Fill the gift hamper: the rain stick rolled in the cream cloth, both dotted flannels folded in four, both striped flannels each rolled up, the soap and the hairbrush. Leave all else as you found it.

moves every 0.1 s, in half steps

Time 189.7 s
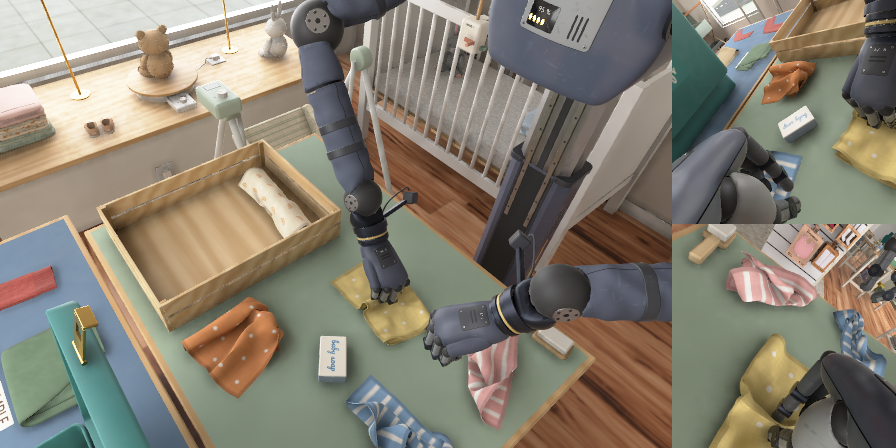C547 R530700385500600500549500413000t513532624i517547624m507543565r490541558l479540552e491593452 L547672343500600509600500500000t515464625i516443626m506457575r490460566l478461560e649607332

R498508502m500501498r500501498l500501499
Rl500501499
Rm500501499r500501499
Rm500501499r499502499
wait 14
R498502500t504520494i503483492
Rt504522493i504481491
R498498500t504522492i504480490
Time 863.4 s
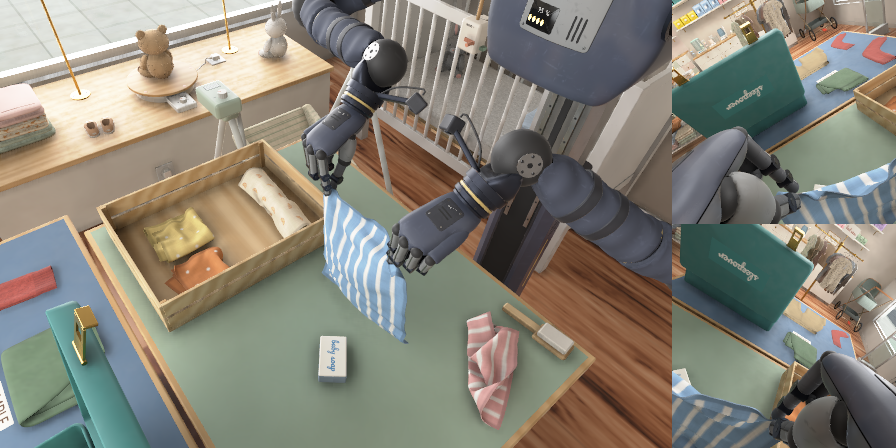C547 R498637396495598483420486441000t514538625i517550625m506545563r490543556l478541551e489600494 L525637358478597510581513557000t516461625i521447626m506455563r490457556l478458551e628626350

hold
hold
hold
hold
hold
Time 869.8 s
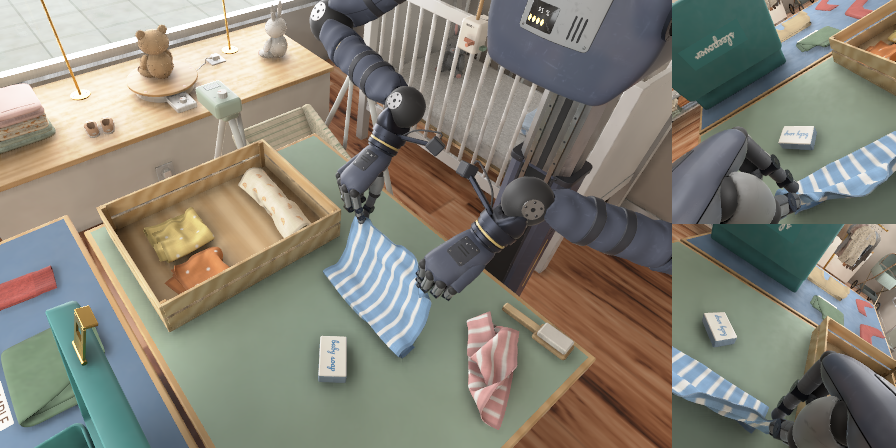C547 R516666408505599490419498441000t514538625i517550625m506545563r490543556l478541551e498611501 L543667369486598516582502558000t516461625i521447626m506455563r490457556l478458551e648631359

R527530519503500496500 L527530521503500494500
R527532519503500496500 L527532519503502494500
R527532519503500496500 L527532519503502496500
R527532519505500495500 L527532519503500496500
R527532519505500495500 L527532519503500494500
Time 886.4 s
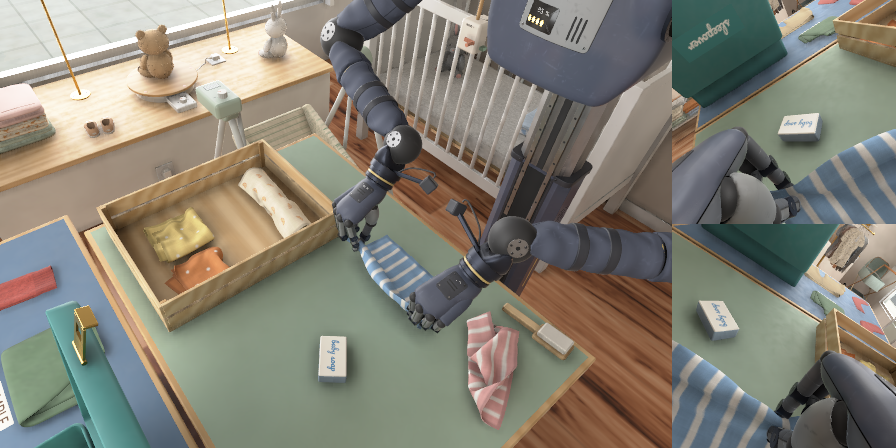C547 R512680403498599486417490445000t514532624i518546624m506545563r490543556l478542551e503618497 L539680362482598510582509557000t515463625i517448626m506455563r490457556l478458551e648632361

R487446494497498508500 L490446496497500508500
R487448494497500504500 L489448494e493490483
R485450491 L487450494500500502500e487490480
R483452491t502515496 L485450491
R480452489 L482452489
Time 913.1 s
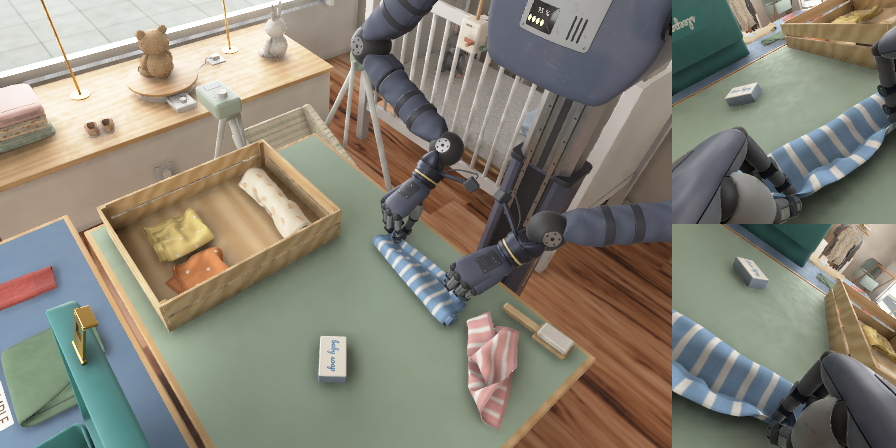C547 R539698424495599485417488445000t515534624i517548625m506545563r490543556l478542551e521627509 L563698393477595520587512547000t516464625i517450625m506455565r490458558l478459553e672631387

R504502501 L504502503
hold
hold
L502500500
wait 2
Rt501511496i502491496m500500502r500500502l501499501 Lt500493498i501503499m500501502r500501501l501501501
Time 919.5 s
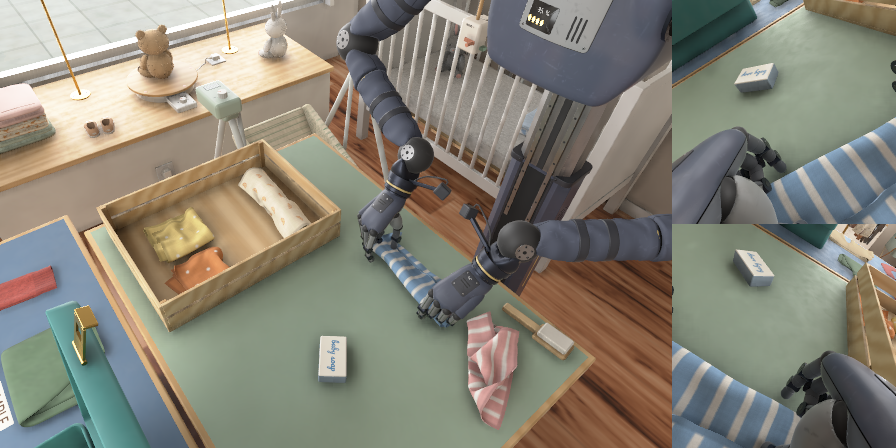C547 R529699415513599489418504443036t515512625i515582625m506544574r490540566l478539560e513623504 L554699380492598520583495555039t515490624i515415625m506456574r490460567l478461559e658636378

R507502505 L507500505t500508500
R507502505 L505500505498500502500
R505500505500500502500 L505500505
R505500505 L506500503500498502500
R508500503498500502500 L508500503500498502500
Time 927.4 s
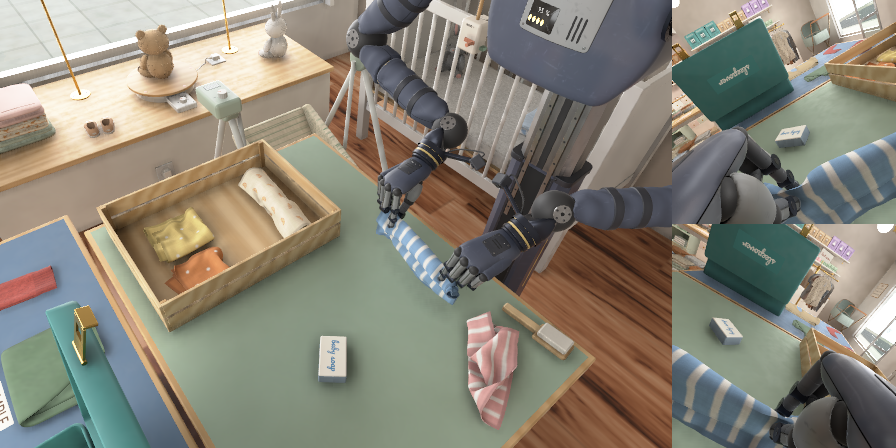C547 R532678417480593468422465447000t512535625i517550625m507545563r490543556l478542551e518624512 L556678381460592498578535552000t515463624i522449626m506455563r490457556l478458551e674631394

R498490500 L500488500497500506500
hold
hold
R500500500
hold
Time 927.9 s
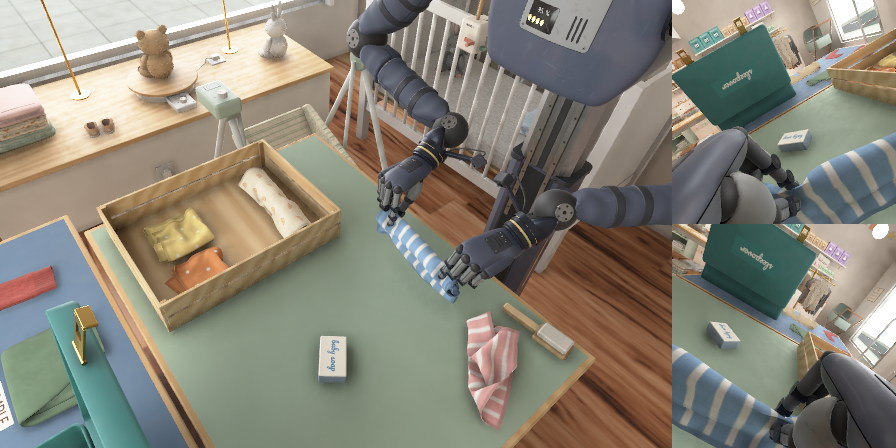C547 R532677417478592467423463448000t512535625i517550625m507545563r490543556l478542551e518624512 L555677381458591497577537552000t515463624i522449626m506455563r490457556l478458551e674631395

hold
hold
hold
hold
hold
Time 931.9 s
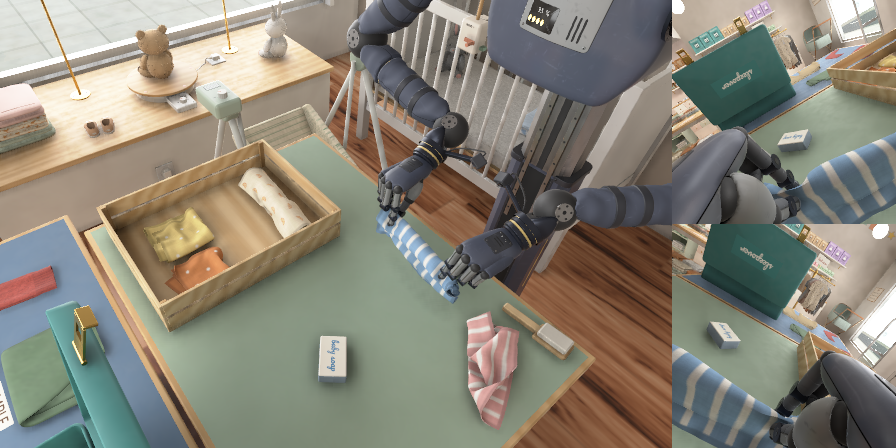C547 R532677417478592467423463448000t512535625i517550625m507545563r490543556l478542551e518624512 L555677381458591497577537552000t515463624i522449626m506455563r490457556l478458551e674631395

R498510498495500505500 L500512498495500505500
R498518498495500507500 L498516500494498509500
R498522500494500511500 L500520500494500511500
R500522500492500511500 L502522500494500509500
R504522501494500509500 L504522503495500507500
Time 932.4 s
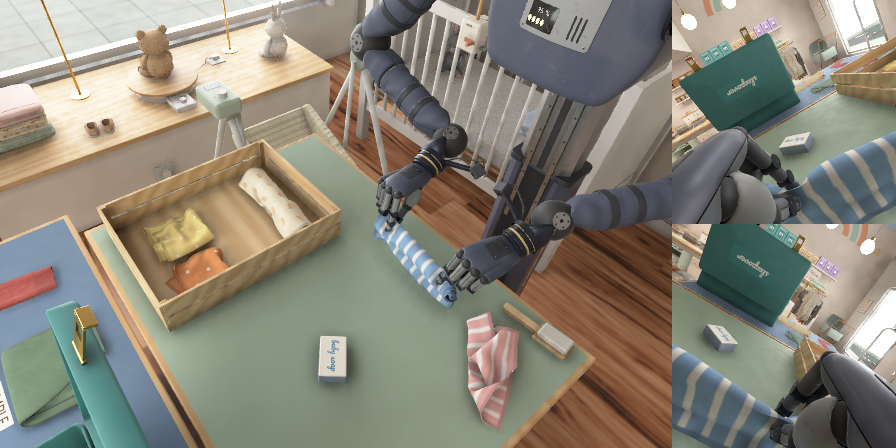C547 R531681417471588462426454450000t512535625i517550625m507545563r490543556l478542551e521626512 L555681381452587492574545550000t515463624i522449626m506455563r490457556l478458551e674631405

R509520506495500505500e505506495 L507518505495500507500
R513516508497500504500 L513518510495500505500
R513512508497500504500 L514516510
R514512510 L514512510
R516512511502500498500 L516512511502500498500
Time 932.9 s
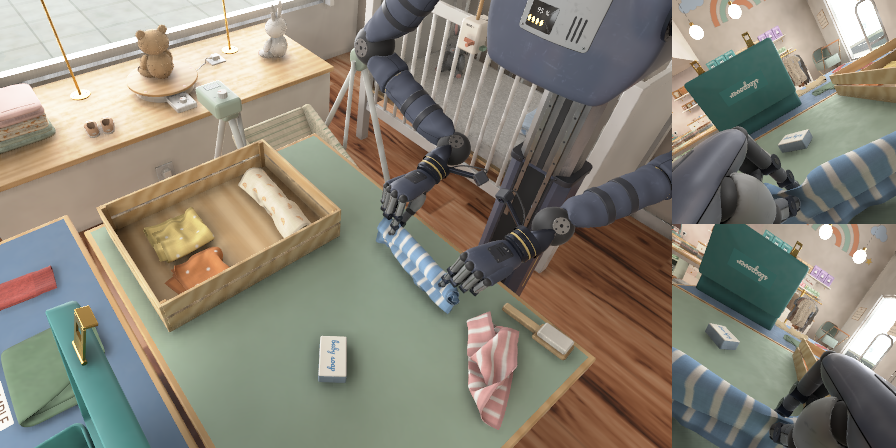C547 R534685419468585459428450452000t512535625i517550625m507545563r490543556l478542551e523628511 L558686383448585489572550549000t515463624i522449626m506455563r490457556l478458551e672629420

R516512511505500495500 L516512511505500495500
R516512511506500491500 L517510509506500491500
R514510510508500489500 L515508509506500489500e523500449
R513508508508500487500 L513508508508500489500e520502438
R511508508509500485500 L511510508510500487500e515502434
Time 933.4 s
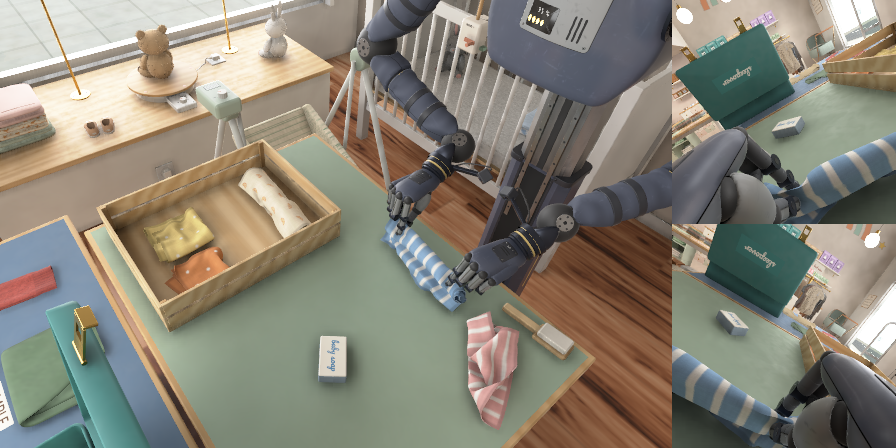C547 R539688421475590464425459449000t512535625i517550625m507545563r490543556l478542551e524628512 L562688386455589494575541551000t515463624i522449626m506455563r490457556l478458551e677628411

R509510508511500482500 L509510506513500482500
R507510505516500478500 L509510506514500478500
R508508503518500475500 L508508503516500474500
R506508503519500473500 L506508503519500473500
R506508503519498473500 L506508503519500471500
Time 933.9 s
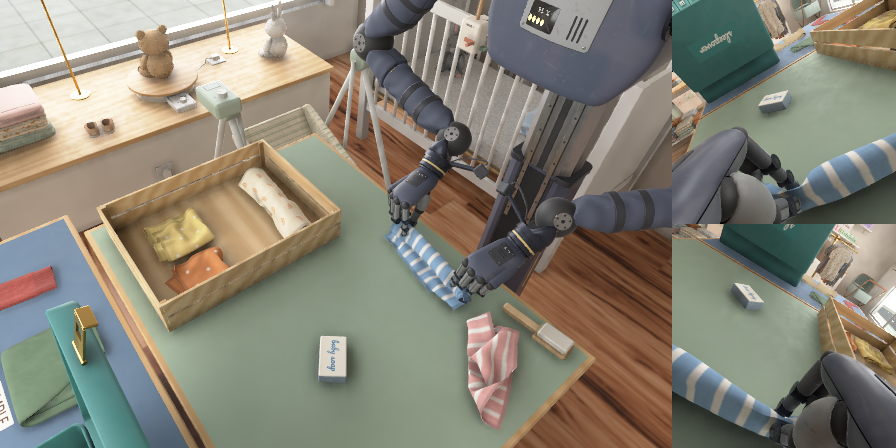C547 R541691423494597478418482445000t512535625i517550625m507545563r490543556l478542551e522626513 L565691388473596507581518556000t515463624i522449626m506455563r490457556l478458551e676630392

R504508503519498473500e475490490 L505510505519500471500
R504508503517500472500e474490488 L503508505519502473500
R504508503516500474500 L504508503518502475500
R504508503516500474500 L504508501516500474500
R504508503516500474500 L504508503516500474500
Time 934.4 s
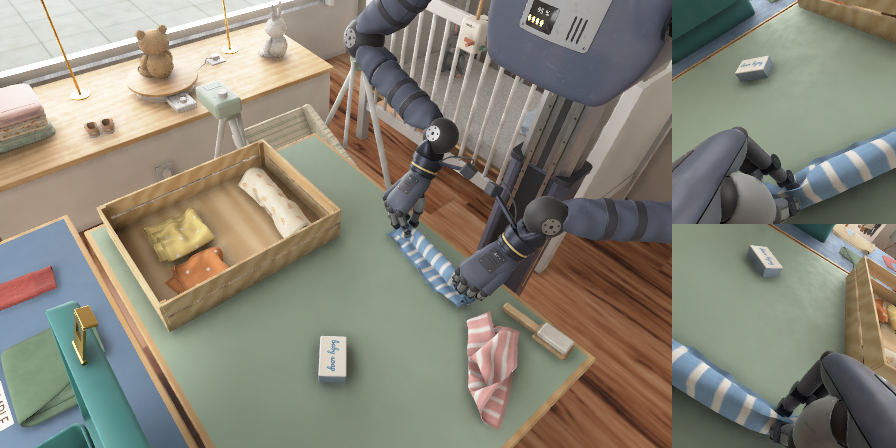C547 R543694425518598493418511444000t512535625i517550625m507545563r490543556l478542551e516624510 L567694389498597523582489556000t515463624i522449626m506455563r490457556l478458551e668632381

R504508503516500474500 L502508502516500474500
R502508502518500477500 L502508502518500475500
R500508502518500477500 L500506500518500475500
R500508500516500474500 L500508498516500476500
R498508498516500474500e477490478 L498508498516500476500
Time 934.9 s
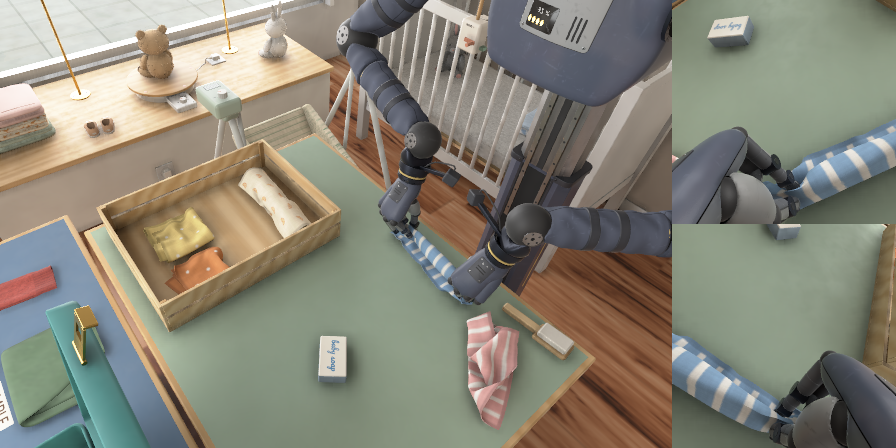C547 R545696426540591508423538448000t512535625i517550625m507545563r490543556l478542551e512622507 L569696390519590538576462552000t515463624i522449626m506455563r490457556l478458551e659635377

R496508497516500474500 L496508497516500474500
R494508497516500474500 L492508497516500474500
R493508495516500474500 L491508494516500476500
R491506494516500478500 L491506494514500478500
R491506494513500480500 L493506495513500480500
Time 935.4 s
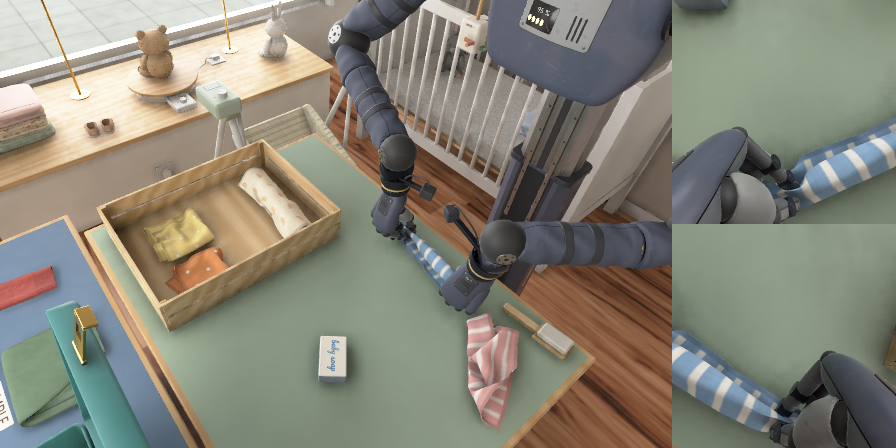C547 R544697425559578521434561456000t512535625i517549625m507545563r490543556l478542551e507621500 L568697390538577551565439545000t515463624i522449626m506455563r490457556l478458551e646637374

R492506497511500484500 L493506495511500484500
R495504495508500489500 L495504495508500489500
L496500497503500494500
R500500500500500498500 L500500500
hold
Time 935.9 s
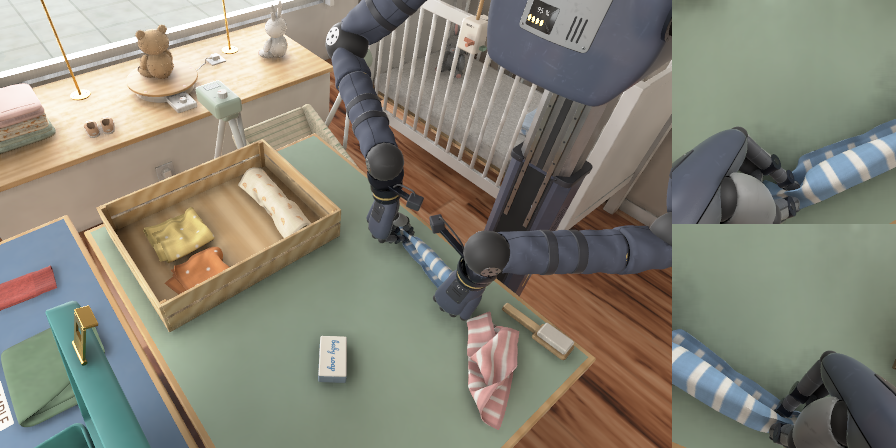C547 R543698424565571525440569460000t512535625i517549625m507545563r490543556l478542551e506621497 L567698389545570555559431541000t514462624i522449626m506455563r490457556l478458551e640638373

hold
R498500500 L498500498
R494500497 L495502495
R493500495 L495500495
R495500495 L494500497
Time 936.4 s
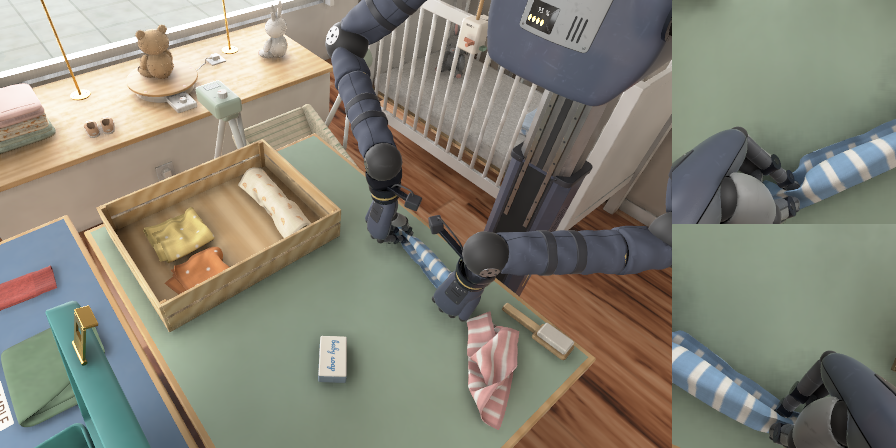C547 R542698424565571525440569460000t512535625i517549625m507545563r490543556l478542551e506621497 L566698388544571555560431541000t514463624i522449626m506455563r490457556l478458551e640638372

hold
hold
hold
R500498500t504517494i502486494r500500501l500500501 L500498500t502487495i497513494m500500501l500500501
Rt504507497i500498498m500499504r500499502l500500503 L502498500t501496498i496504498m500501505r500500503l501502502
R500496502t502496499i496513501m500499508r500499505l500499505 L502496500t502506500i497491500m500499507r500504506l500501504
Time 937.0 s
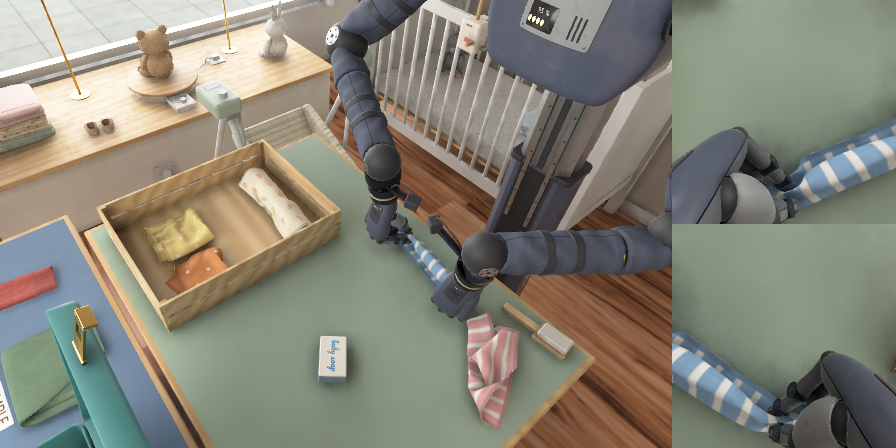C547 R542698424565571525440569460000t513536625i523548625m507545564r490543557l478542552e506620497 L566698388544571555560431541000t512463624i517449625m506455564r490457557l478459552e639638372

R502496502t502492500i492521502m500500508r500498505l501498504 L502496500t503510500i498485500m500501509r500504507l500502505
R502496502t503490500i495517499m500500506l501499503 Lt502510500i497484499m500501507r500502506
R502496500t501494500i498507499m500500502r500500502 L500496500t501506500i498491500r500499503l500500502
Rt500498500m500500502r500500502l500500502 L502496500t500502500r500500502l501500502
R500496500r500500502 L502496500r500500502
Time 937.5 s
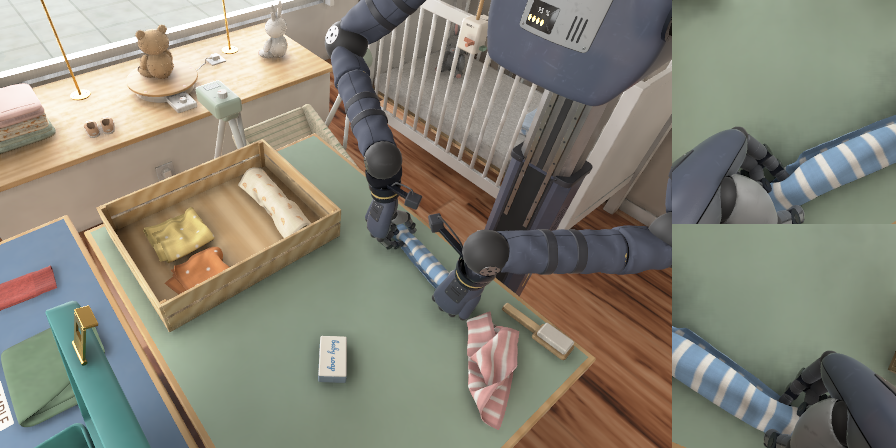C547 R542697424565571525440569460014t515527624i515567625m507544573r490541562l478540556e506620497 L566697388544571555560431541013t515473624i515433625m506456574r490460565l478460557e640638372

Rm500500501r500500502l500500502 Ll501500502
Rr500500502 Lt500499500i500501500
Rl501500501 Ll500500501
Rr500499501l501499501
Rt500495500i500504500r500499501 Lt500505500i500495500
R498500498t500488500i500511500 L496498499t500512500i500488500
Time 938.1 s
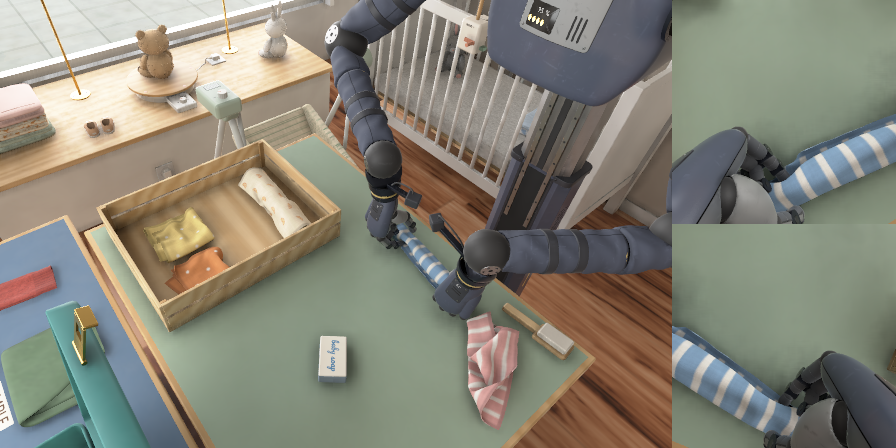C547 R542696424565571525440569460017t515524624i515569625m507544574r490540566l479539560e506620497 L566697388544571555560431541016t515475624i515431625m506456574r490460566l479461559e640638372

R497498495 L494496497
R493494493 L491496494i500491500
R489492492i500505501 L489494492i499492500
R489490492i500504501 L489492492i499493500
R491488492i500501500 L491488494i499494500
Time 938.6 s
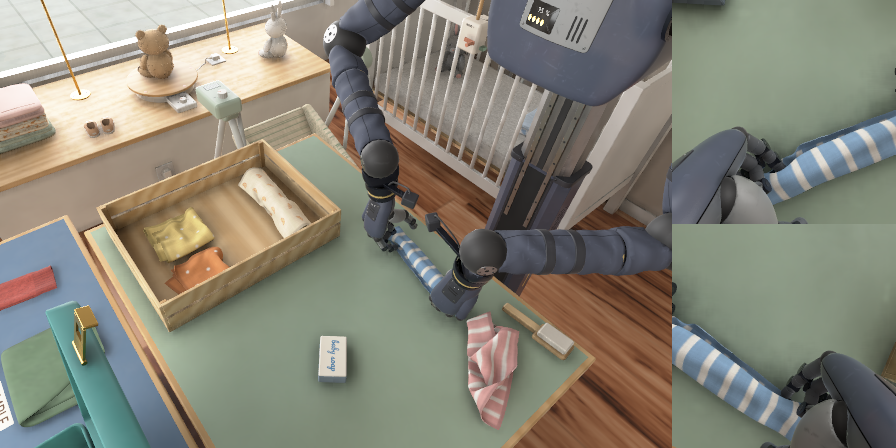C547 R540695422565571525440569459031t515515624i515579626m507544574r490540566l479539560e505620496 L564695387544571555560431541030t515484624i515422625m506456574r490460566l479461559e638638371

R495484493497498504500 L493482495499502504500
R497478495492496509500 L494476497496506512500i500499500
R498472498483492515500 L498474500491510519500i500502500
R500470498478490521500 L500472502486512526500i500503500e536492488
R502472498476488522500 L500472502485514530500
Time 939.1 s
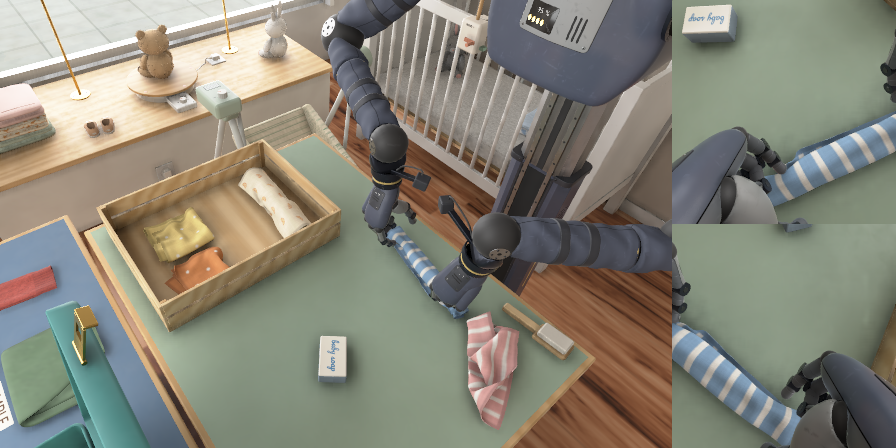C547 R539688421555582519435556448031t515515624i515579625m507544574r490540566l479539560e504618499 L562689386536581546572444541031t515485624i515421625m506456574r490460566l479461559e642637370

R504478499476486524500e498490524 L502476502485514530500
R506488501480488525500 L502486502483512528500
R506494499482490525500 L503494505484512526500
R508498501482490523500 L505498505484512526500
R510498504484490524500 L507498507484510524500
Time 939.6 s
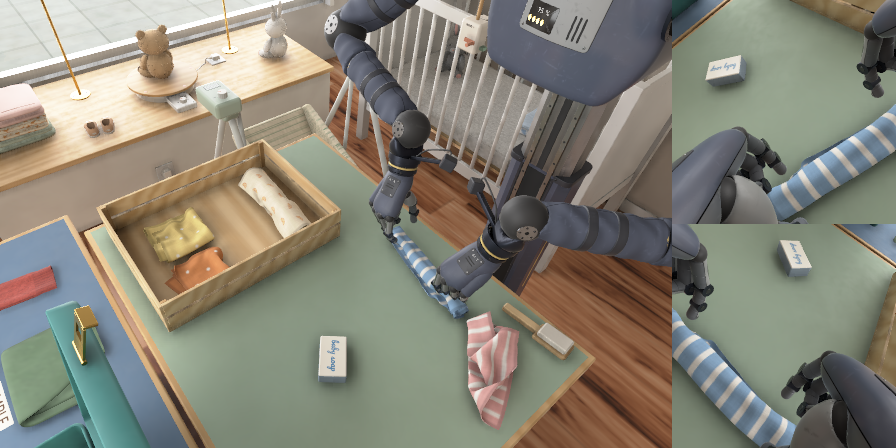C547 R539686420533594508432530432031t515515624i515579625m507544574r490540566l479539560e505617505 L562686386519594529588470538031t515485624i515421625m506456574r490460566l479461559e653634369

R512500504484492524500 L509500510484510524500
R513500504484492524500 L511500508482508523500
R515500507486490524500 L513500510482508523500
R517500507486490524500 L514500512482508523500
R517500507486492524500 L514502512484508522500
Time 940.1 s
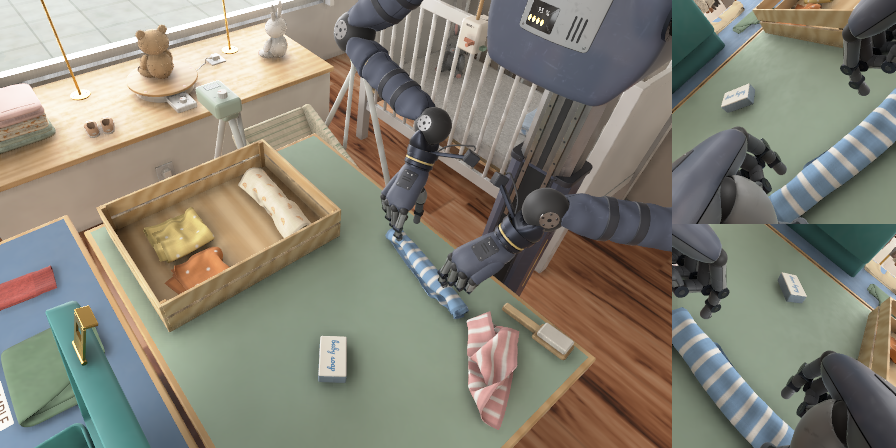C547 R542686421514599498434507425031t515515624i515579625m507544574r490540566l479539560e511620510 L564686388502599514594493534031t515485624i515421625m506456574r490460566l479461559e665631373

R517502509488494522500e519510509 L514502510485508518500
R513502506491496517500 L513502508488506514500
R508502503494496511500 L509502506490504511500
R504502503497498506500
hold
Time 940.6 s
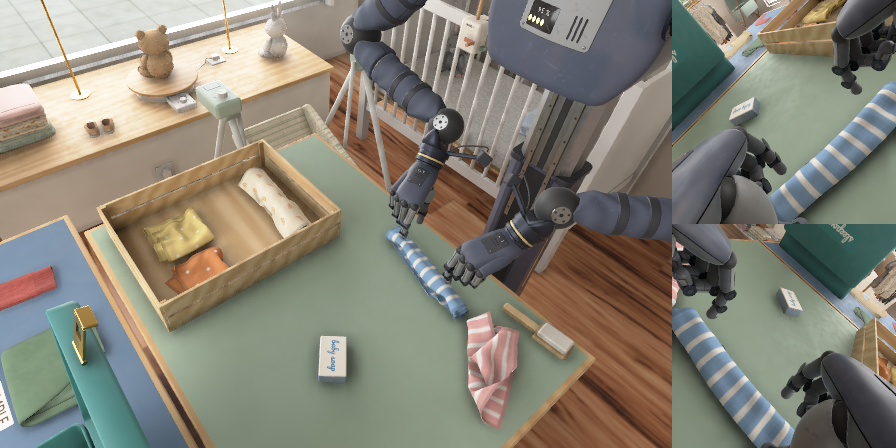C547 R545687422501600490437493422031t515515624i515579625m507544574r490540566l479539560e514622511 L567687390491600504595507529031t515485624i515421625m506456574r490460566l479461559e672629376

R500500500
hold
Rt500497500i500503500 Lt500504500i500497500
R498504498500502500500 L496504499500502500500
R496508497500506498500 L491508494502506498500
R494514497503510496500 L485514491503510496500
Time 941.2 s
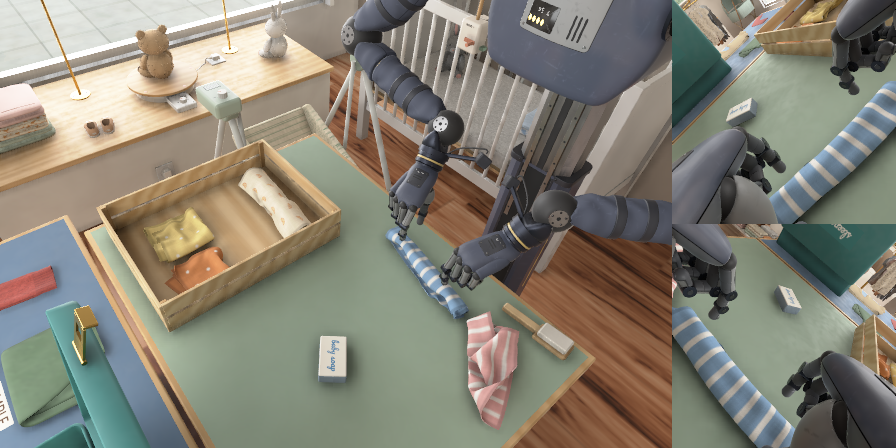C547 R544688422501600490435494424035t515512624i515581625m507544574r490540566l479539560e515622511 L565688389492600505596506527036t515488624i515418625m506456574r490460566l479461559e671629375

R493518495503512494500 L482518487503510494500
R495522495503510494500 L484522489503510494500
R496522497503506496500 L487522492503508496500
R498524500 L493522495
R500522500500502500500 L496522497
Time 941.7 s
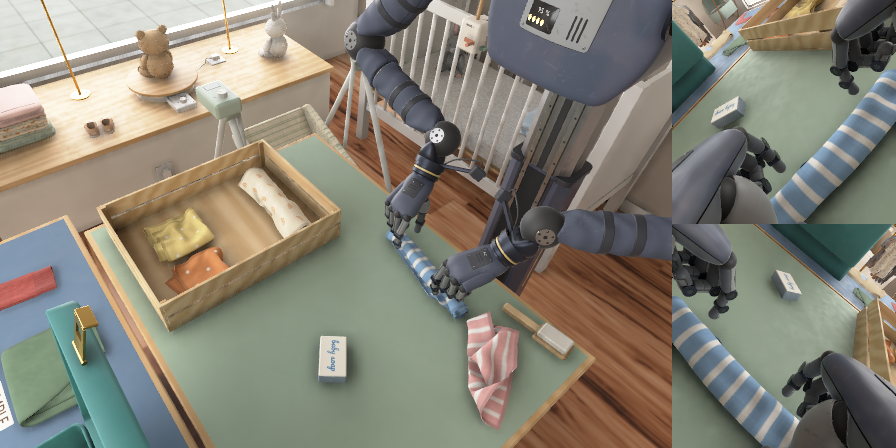C547 R543693421504600493430497428036t515512624i515581625m507544574r490540566l479539560e517624509 L562693387496600508598503520036t515488624i515418625m506456574r490460566l479461559e665630369

R500522500 L498522500
R500520500 L498520500
R498518500 L498518500
R498516500 L498516500
R500514500 L500514500
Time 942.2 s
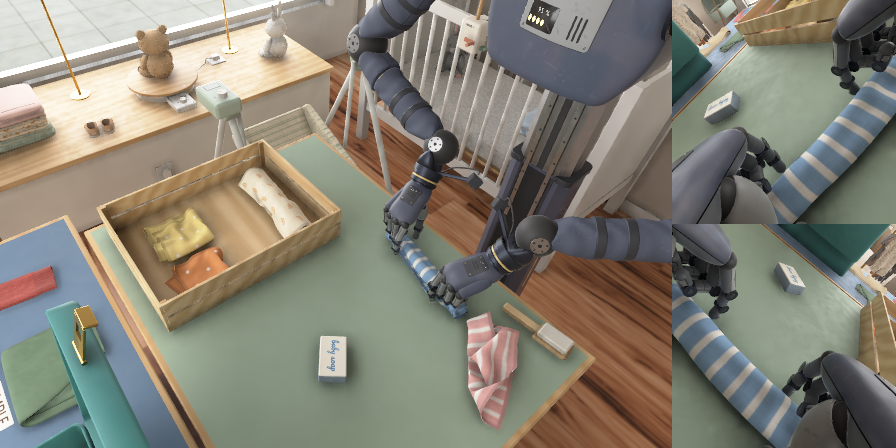C547 R543699421504600492430497429036t515512624i515581625m507544574r490540566l479539560e518626509 L561699387496600508598503520036t515488624i515418625m506456574r490460566l479461559e664631371

R502510500 L500510498
hold
L500500500
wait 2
Rt500506500i500495500 Lt500494500i500505500
hold
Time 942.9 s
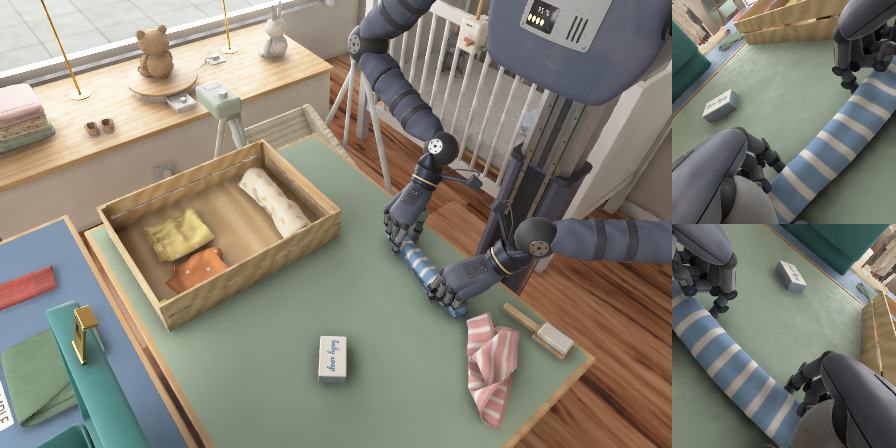C547 R543700421504600492430497429032t515515624i515579625m507544574r490540566l479539560e519626509 L562700387496600507598503520032t515486624i515421625m506456574r490460566l479461559e664631371

Ri500495500 Lt500494500i500505500
Rt500504500i500495500 Lt500496500i500505500
Rt500504500i500495500 Lt500497500i500505500
Ri500495500 Lt500497500i500505500
Rt500504500i500495500 Lt500497500i500505500
